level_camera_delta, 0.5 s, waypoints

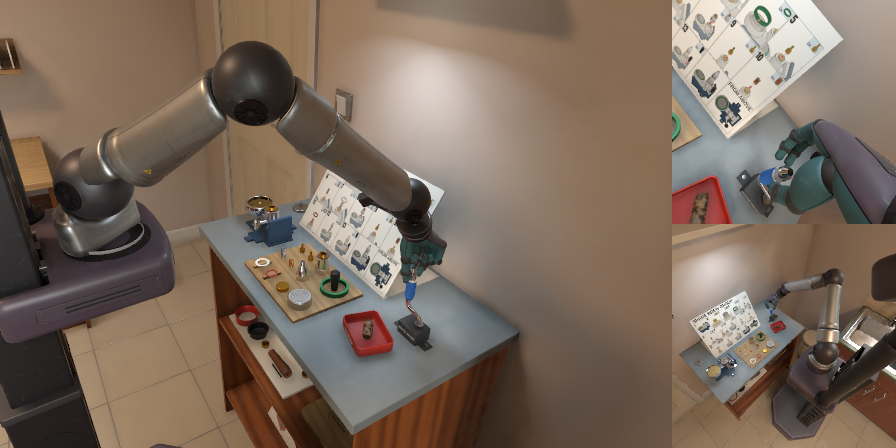R 193 561 794, -4 100 -6, 60 7 80, 27, tips 15 25 124, 23 67 125, 6 68 125, -10 40 66, -22 39 59. Base. Camera 713, 3 49 87, 100 -6 0

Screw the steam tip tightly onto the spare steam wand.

R503497497503411500491t500505500i500496500m501496500r500500499l500500500
